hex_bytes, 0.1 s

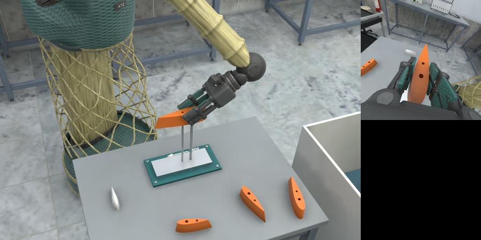R 28 870 980, -79 56 -25, -31 -1 95, 33. Camera 1104, 0 68 74, 100 0 0

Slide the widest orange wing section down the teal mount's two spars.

7CF806818800800800FFF
